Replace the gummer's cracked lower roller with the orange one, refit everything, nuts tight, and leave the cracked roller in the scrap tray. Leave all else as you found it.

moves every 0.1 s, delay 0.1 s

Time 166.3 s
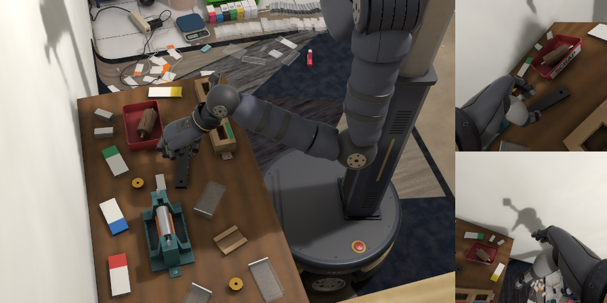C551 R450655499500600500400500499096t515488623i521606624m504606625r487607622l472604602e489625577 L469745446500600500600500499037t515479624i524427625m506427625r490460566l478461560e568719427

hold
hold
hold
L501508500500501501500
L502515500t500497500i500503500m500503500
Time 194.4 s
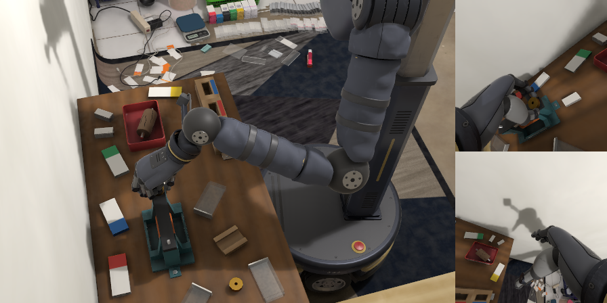C551 R450655499500600500400500499096t515488623i521606624m504606625r487607622l472604602e489625577 L458728409500600500598500522024t515473624i524434626m506435626r490460566l478461560e557709404

Lt501488497i499506498m500508497r500500499l500500499
Lt502476492i498512496m499514495r500500497l501500497
L500501500
Lt503476492i498512496m500513495r500500497
Li498512496m500513495r500500497l501500498
Lt503475491i498513496l501500498
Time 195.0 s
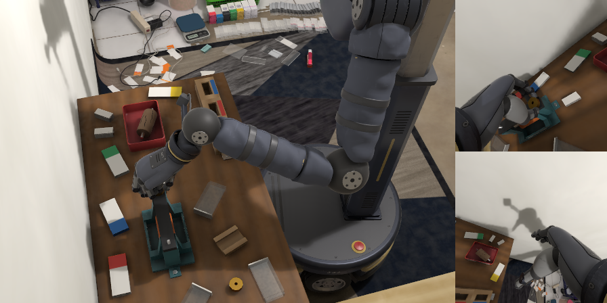C551 R450655499500600500400500499096t515488623i521606624m504606625r487607622l472604602e489625577 L459728409500600500598500522020t515471624i524436625m506436625r490460563l479461557e557709404

Lm499514495r500500497l500500498
Lt503474490m500514494r500500497l500500498
L500501500500502500500t503473490i497514495l500500498
L500501500500511500500t503472489r500499498l500499498
L500501500500520500500m499515494r500499498l500499498
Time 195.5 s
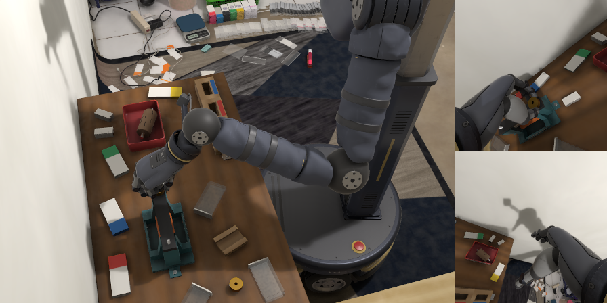C551 R450655499500600500400500499096t515488623i521606624m504606625r487607622l472604602e489625577 L458728409500600500598500518020t515471624i524436625m507436625r490460559l479460553e558708402

L501501501500526500500t503471489i498515495
L501501501500530500500t501468486i498517494m499516493r500499499l500499499
L501501502500533500500i498518493
L501501502501530500500t495468486m500514493r499498499l500499499
L501500501500493500500t492469487i497520493m501512494e500503504
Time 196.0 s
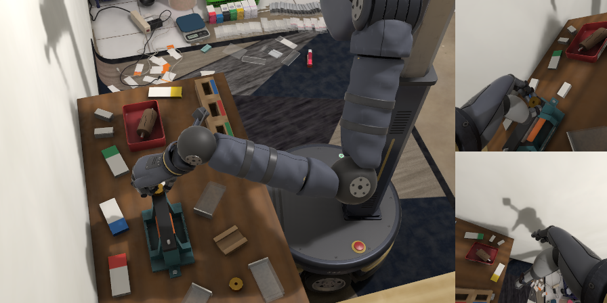C551 R450655498500600500400500499096t515488623i521606624m504606625r487607622l472604602e489625577 L458728408500600499594500467017t525469623i524434626m505440625r490459557l478459551e557699391

L501500502
Lt489469487
hold
Lt490469486i498520493r500499500
Lt493477492i499514496m500510496
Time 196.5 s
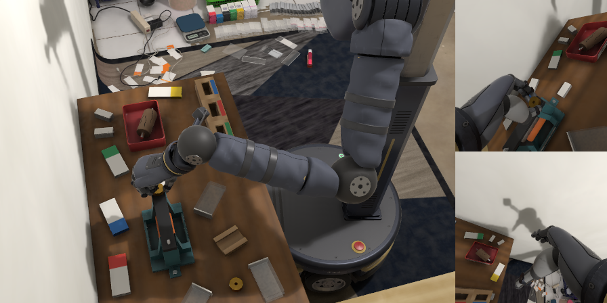C551 R450655499500600500400500499096t515488623i521606624m504606625r487607622l472604602e489625577 L458728408500600499598500478018t522470624i523435626m506439625r490458556l478458551e558702394

Lt497493498i499504499m500503499r500500499
Lt500501500i499499500m500499500r500501500
Lt500502500i499498500m500498500
Lt500503500i500497500m500496500
Lt499504500i500496500m500494500l500500501
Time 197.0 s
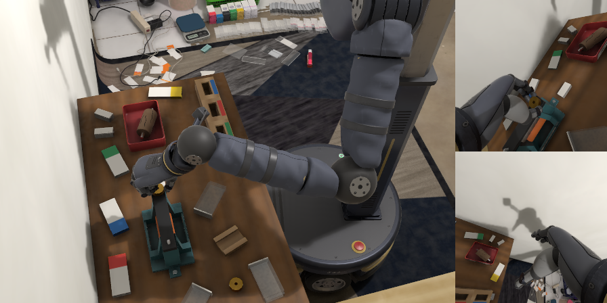C551 R450655499500600500400500499096t515488623i521606624m504606625r487607622l472604602e489625577 L458728408500600499598500478024t523473624i523432626m505436625r490458556l478458551e558702394

Lt495506500i500495500m501491500r500501502l500500503
Lt494504500i500498500r500501506l500501503
Lm501497500r500501505l501502505
Lt497500500l501501503
L500498499t498502500i500499499m500499500r500500502l500500502
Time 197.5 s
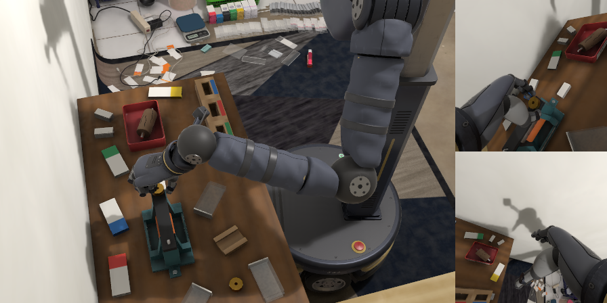C551 R450655499500600500400500499096t515488623i521606624m504606625r487607622l472604602e489625577 L458728408500600499598500478034t517478624i523429626m506428625r490459562l478460556e558702394

L501487498500498500500r500500502l500500502
L505478495500494500500i500499500r500500502
L516481484500485500500r500500502
L526490473500475500500r500500502l500500501
L531501468500470500500r500500502
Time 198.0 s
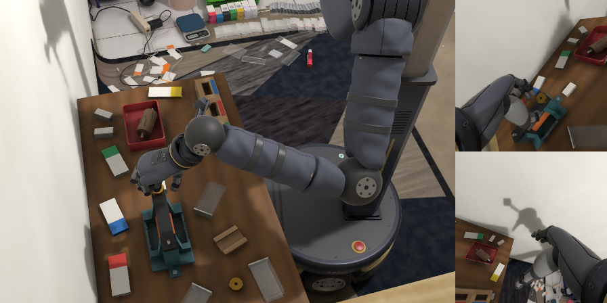C551 R450655499500600500400500499096t515488623i521606624m504606625r487607622l472604602e489625577 L463721403500600499600500494037t516479624i523427625m506427625r490459564l478460558e560701392

L531509467500469500500l501500501
L531512466500468499500
L530512466500468499500
L531512467500468499500l500501501
L531512467500468500500
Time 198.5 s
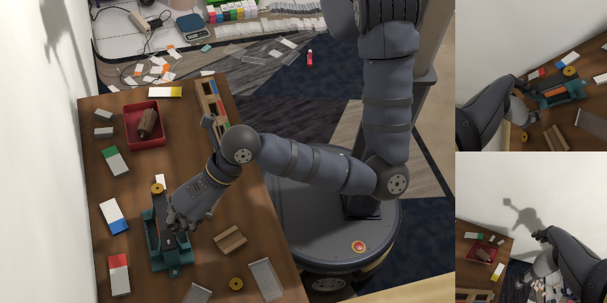C551 R450655499500600500400500499096t515488623i521606624m504606625r487607622l472604602e489625577 L480724385500600500586500551037t516479624i523427626m506427625r490459566l479460559e575705398

L531513467500468500500
L531515467500469499500
L530520468499470499500
L527527472499473499500
L519533480500480499500
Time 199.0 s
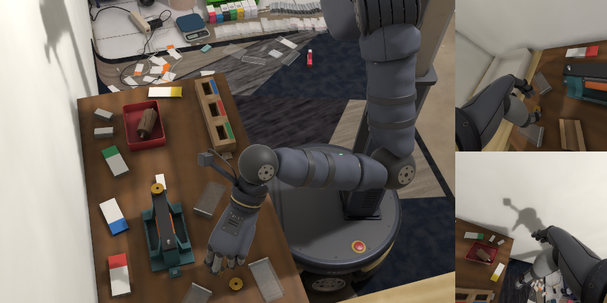C551 R450655499500600500400500499096t515488623i521606624m504606625r487607622l472604602e489625577 L496732367500600500544500590037t516479624i523427626m506427625r490459566l479461560e582710407

L511534488500488500500
L505525494499495500500
L502515499
hold
L500503501500499500500
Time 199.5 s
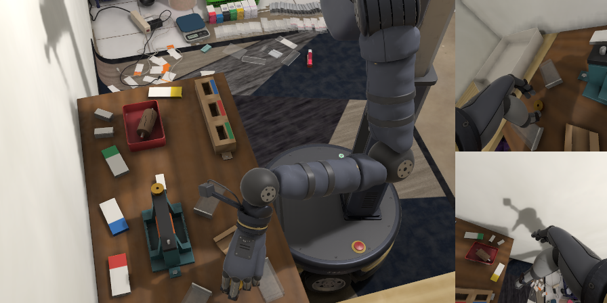C551 R450655499500600500400500499096t515488623i521606624m504606625r487607622l472604602e489625577 L501745363500600500529500596037t516479624i523427626m506427625r490459566l479461560e583713414

L500501500
L500501500
L500503500
L501511501
L501517502t499497500i500503500m500503500
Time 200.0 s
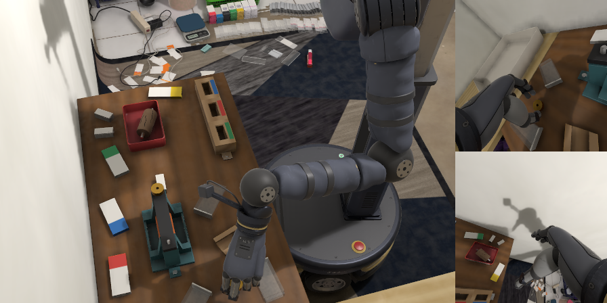C551 R450655499500600500400500499096t515488623i521606624m504606625r487607622l472604602e489625577 L501746363500600500528500596037t516479624i523427626m506427625r490459566l479461560e583713415

L500516501t500496500m500502500
L500511500t500497500m500502500
L500506500t500496499i500503499m500502499
Lt500491499i500505499m500505499r500500497l501500498
Lt500501500i500499500m500501500r500501500l501500500
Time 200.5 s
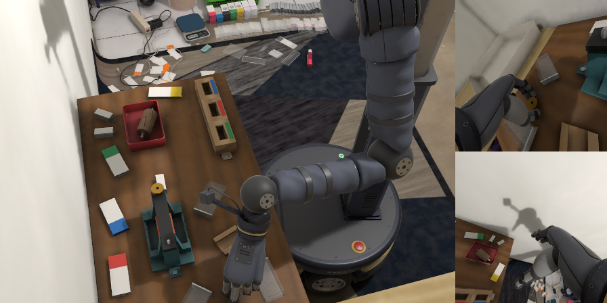C551 R450655499500600500400500499096t515488623i521606624m504606625r487607622l472604602e489625577 L501751363500600500529500596026t515473623i523433625m506431625r490459565l479461559e584714416

Lt500500501i500503501m500503501r500500501
Lt500504501i500498501m500504501l500500501
Li500499500
hold
Lt500493499i500506499m500502499r500500499
Lt501487498i500509499m500504498r500500497l500500498
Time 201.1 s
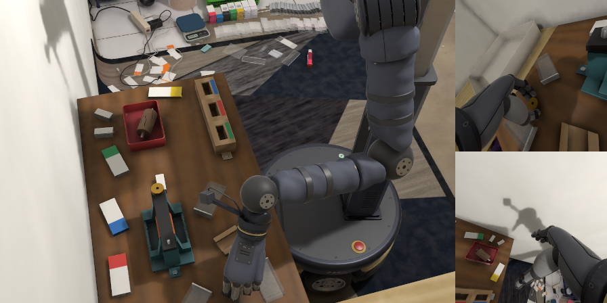C551 R450655499500600500400500499096t515488623i521606624m504606625r487607622l472604602e489625577 L501751363500600500529500596027t515476625i523431625m506436626r490460566l479461560e584714416

Lt501490498i500506499m500503498l501500497
Lt500494498r500500497
Lt500493498i499504499m500504498r500500497l501499497
Lt500491498m500505498r500500497
Lr500500497l500500498
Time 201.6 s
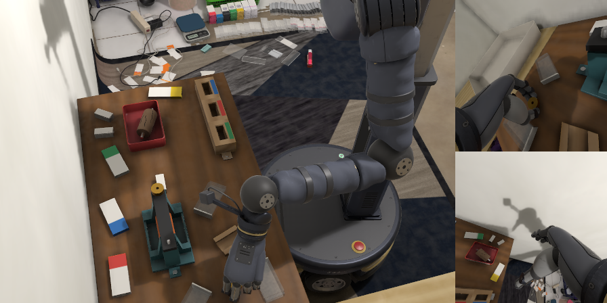C551 R450655499500600500400500499096t515488623i521606624m504606625r487607622l472604602e489625577 L501751363500600500529500596022t515473624i524436625m506436625r490460562l479461556e584714416

L500498500t501490498i499505499r500500497l500500498
L499487501m500506499l500500498
L496474502t501489497i499506498r500499497l500499498
L487461505500499500500e483497486
L477455509t501488497i499506498m499506497l500499499
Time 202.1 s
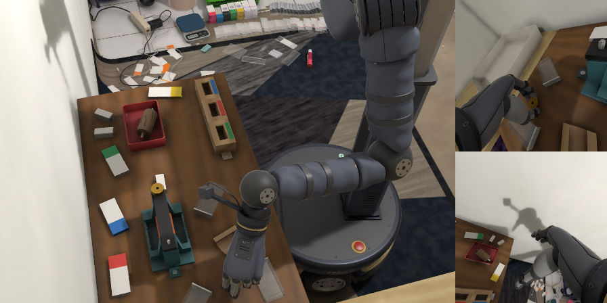C551 R451655499500600500400500499096t515488623i521606624m504606625r487607622l472604602e489625577 L500743364500600500528500596021t515472624i524436625m507436626r490459558l479460552e580713413

L466459514500498499500t501486496i499507498m499507497r499499499l500499499
L457468517500497499500t501485496
L452476519500496500500r500499499l500499499
L451482520500496500500r500498499
L458491518500497500500
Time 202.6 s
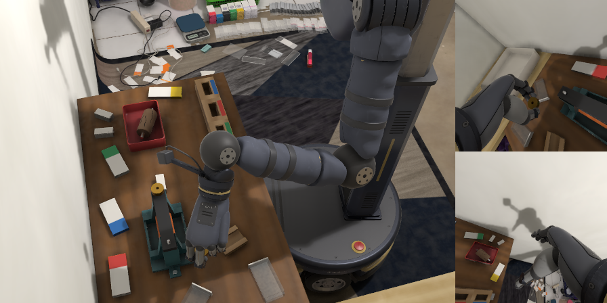C551 R450655499500600500400500499096t515488623i521606624m504606625r487607622l472604602e489625577 L479724372500600500523500597021t515472624i524436625m506437625r490458556l478458551e553711411

L468499513500498500500
L482506507
L494508503
L500506501
L500503500500500501500
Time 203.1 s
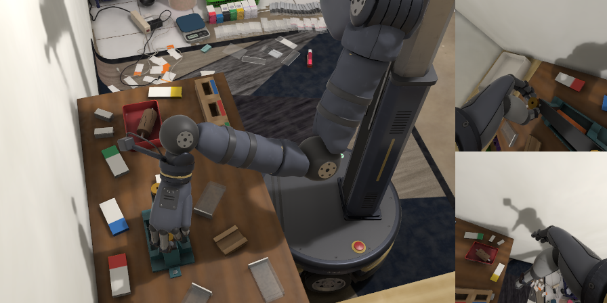C551 R450655499500600500400500499096t515488623i521606624m504606625r487607622l472604602e489625577 L467725377501600500520500598021t515472624i524436625m506437625r490457556l478458551e545710413

hold
hold
L501504500
L501507500e502499497
L500508500
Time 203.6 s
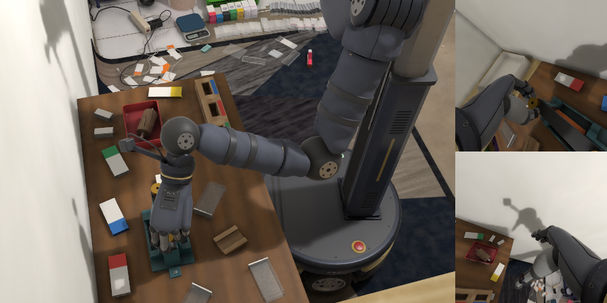C551 R450655499500600500400500499096t515488623i521606624m504606625r487607622l472604602e489625577 L467726377500600500520500598021t515472624i524436625m506437625r490457556l478458551e546710413

L500507500500501500500
L500504500500510500500
L500502500500521500500
L500502500501535500500
L500502500501545500500
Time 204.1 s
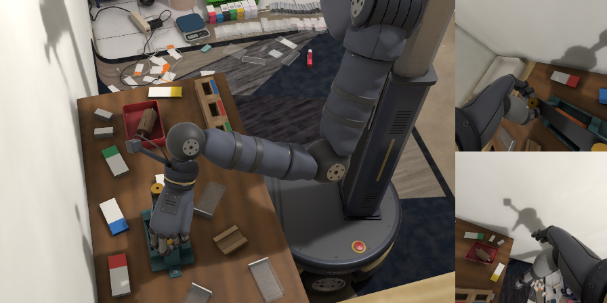C551 R450655499500600500400500499096t515488623i521606624m504606625r487607622l472604602e489625577 L467728377500600500535500594021t515472624i524436625m506437625r490457556l478458551e550711411

L500502500500542501500
L500502500500534501500
L500501500500522500500
L500501500500512500500
L500502500501505500500
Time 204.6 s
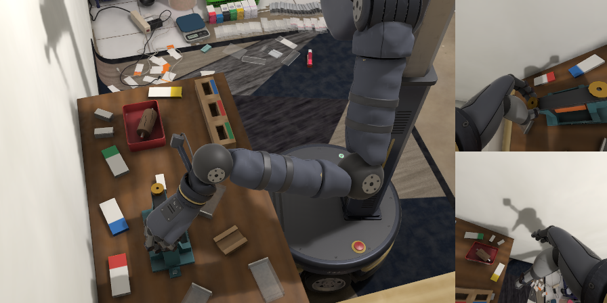C551 R451655499500600500400500499096t515488623i521606624m504606625r487607622l472604602e489625577 L466728377500600500586500550021t515472624i524436625m506437625r490457556l478458551e564706398

hold
L500501500500500500500
hold
Lt500489497i499506498m500505498
Lt500496499i500502499m500502499
Lt500501500i500499500m500499500
Lt500502500i500498500m500498500
Lt500503500i500497500m500497500
Lt500504500i500496500m500496500
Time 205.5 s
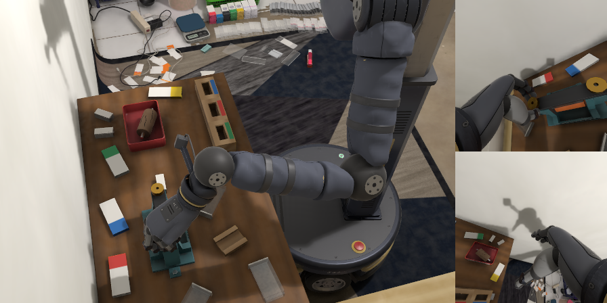C551 R450655499500600500400500499096t515488623i521606624m504606625r487607622l472604602e489625577 L467728377500600500588500548025t515475624i524434625m506434625r490457556l478458551e564705398

Lt500505500i500494500m500493500r500502504l500502504
Lr500501503l500501503
Lm501496500r500502507l501502506
Li500498500r500501504l501500503
L499501501r500500504l500500503
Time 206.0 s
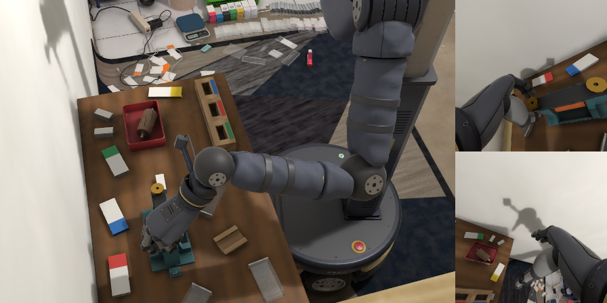C551 R450655499500600500400500499096t515488623i521606624m504606625r487607622l472604602e489625577 L467728377500600500588500548037t515479624i524428625m506427625r490459561l478460556e564705398

L491500506r500500502l500500502
L483500511r500500502
L477501505
L478501497r500500501l501500501
L489501493r500501501
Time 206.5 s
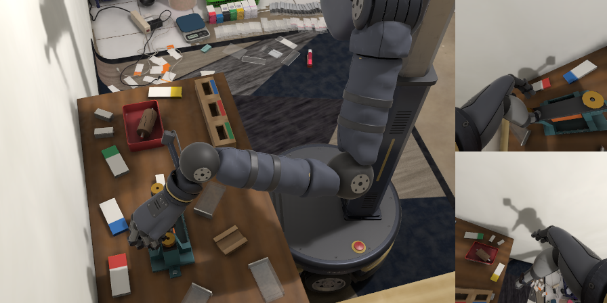C551 R450655499500600500400500499096t515488623i521606624m504606625r487607622l472604602e489625577 L459728379500600500588499548038t515480624i524427625m507427625r490459565l478460558e558705399

L501501494
L512501498r500501501l500501501
L517501500
L518501496t496502500
L515501489t494502500
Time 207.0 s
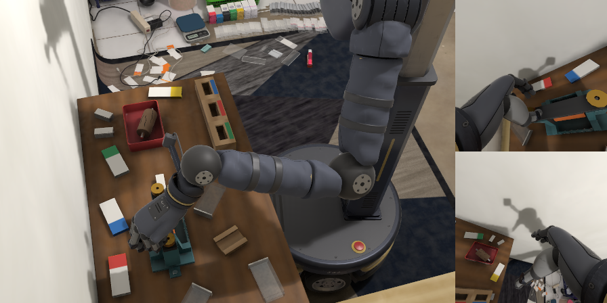C551 R450655499500600500400500499096t515488623i521606624m504606625r487607622l472604602e489625577 L463728378500600500588500548038t519480624i524427625m507427625r490460566l479461560e560705398

L507501483t494500500
L499501481t494498500
L490501486t496495499
L484502492t498494499
L482501501t501494499
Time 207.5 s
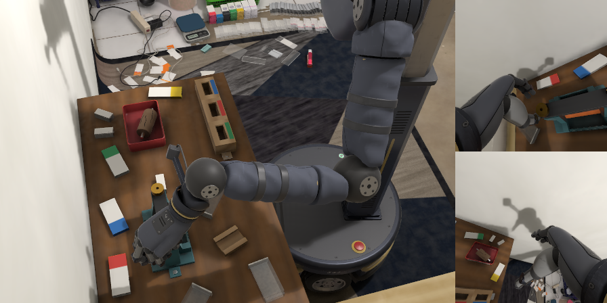C551 R451655498500600500400500499096t515488623i521606624m504606625r487607622l472604602e489625577 L462728371500600500588499548041t510483624i524427625m507427625r490460566l479461560e560704396

L485501510t504494500
L493501517t506496501
L502501520t509500501
L511502517t508506502
L518503511t506511502
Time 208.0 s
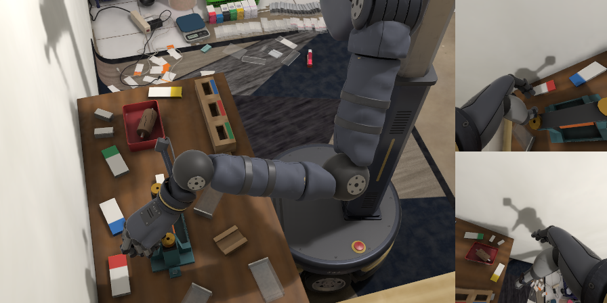C551 R450655499500600500400500499096t515488623i521606624m504606625r487607622l472604602e489625577 L458728377500600500588500548026t517468623i524427625m507427625r490460566l479461560e556704398

L520504500t501514502e518500495
L516504490t498512501
L509503483t495509501
L501502482t493503500
L492501486t493499500
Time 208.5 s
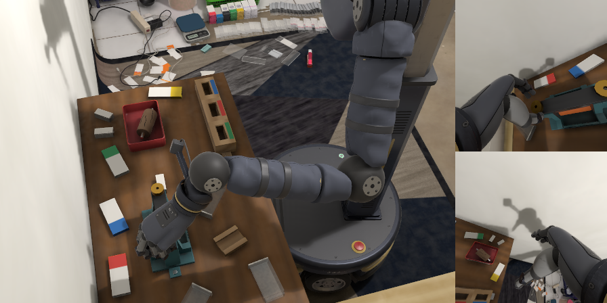C551 R451654499500600500400500499096t515488623i521606624m504606625r487607622l472604602e489625577 L465728373500600500588500548045t519486625i524427625m507427625r490460566l479461560e562704396

L485501492t495495499
L482501501t498493499
L484501509t502491500
L491501516t507491500
L499502521t511494501
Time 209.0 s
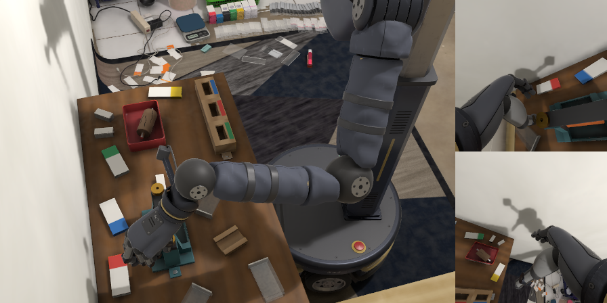C551 R450655498500600500400500499096t515488623i521606624m504606625r487607622l472604602e489625577 L458728372500600500588500548034t505475623i524427625m507427625r490460566l479461560e555703395

L509502521t513501501
L517503515t511509502
L520504503t506514503
L518504492t500514502
L511504484t497510501
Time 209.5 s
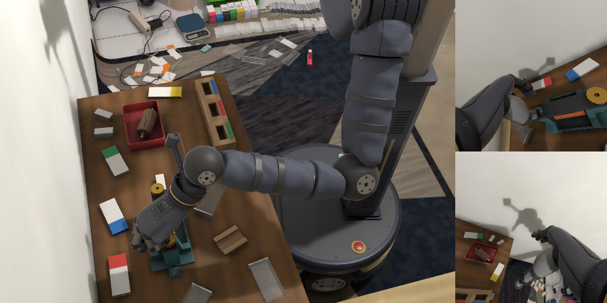C551 R450655499500600500400500499096t515488623i521606624m504606625r487607622l472604602e489625577 L463728377500600500588500548035t523477624i524427625m507427625r490460566l479461560e560705397

R500501498 L502503482t495506501
L493502485t493500500
L486501490t493496500
R499502501 L482501500t495491499
L482501508t500489500
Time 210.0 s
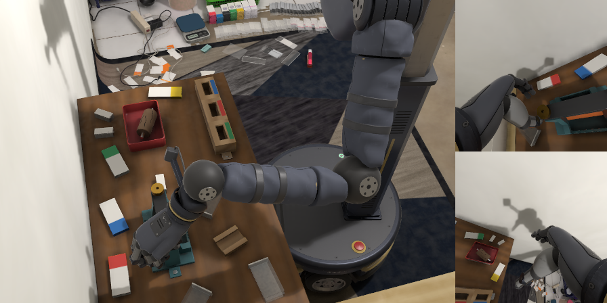C551 R451654498500600500400500499096t515488623i521606624m504606625r487607622l472604602e489625577 L460729370501600500588499548046t509488624i524427625m507427625r490460566l479461560e558703395

L489501516t505489500
L498502521t510492500
L507502521t514498501
L515503516t513507502
L519504505t507513503
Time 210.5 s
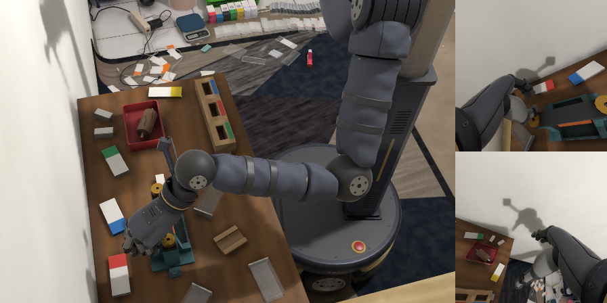C551 R450655499500600500400500499096t515488623i521606624m504606625r487607622l472604602e489625577 L459728377500600500588500547024t517465622i524427625m507427625r490460566l479461560e556704397

L519504496t501515502
R501500497 L516503495t497512501
L513501499t494509501
L507500503t494503500
Lt495498500
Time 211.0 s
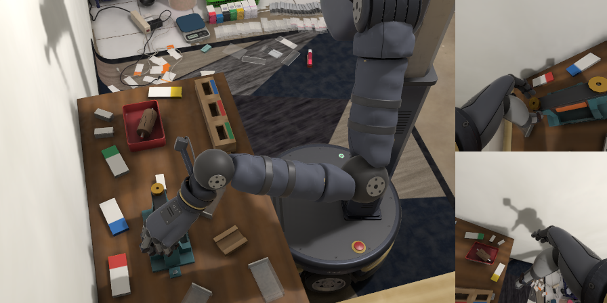C551 R451655498500600500400500499096t515488623i521606624m504606625r487607622l472604602e489625577 L467728377500600500588500548042t518484625i524427625m507427625r490460566l479461560e565705397

R500501502 L500501502t497496499
hold
Lt500498500
hold
hold
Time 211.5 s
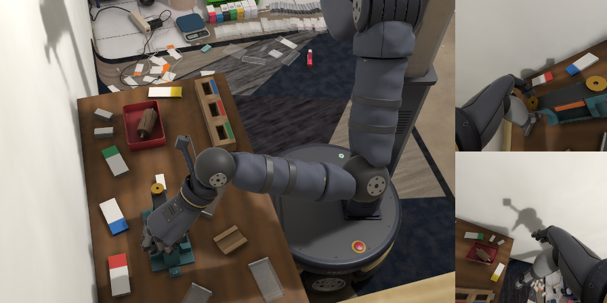C551 R451655499500600500400500499096t515488623i521606624m504606625r487607622l472604602e489625577 L467728377500600500588500548038t515480624i524427625m507427625r490460566l479461560e565705397

hold
L500502490
L499502480
L493502478
L486501482
L480501492
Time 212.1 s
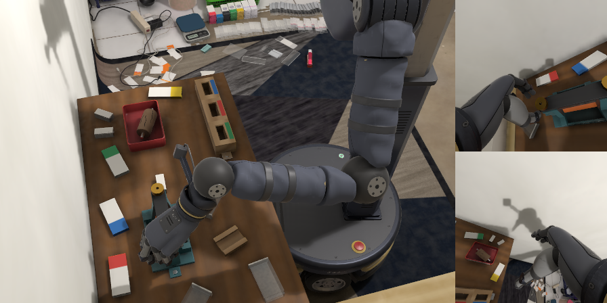C551 R451654498500600500400500499096t515488623i521606624m504606625r487607622l472604602e489625577 L465729370500600500588499548038t515480624i524427625m507427625r490460566l479461560e561703394

L479501500
L488501505
L498501508t501499500
L499501512t502500500
L496501516
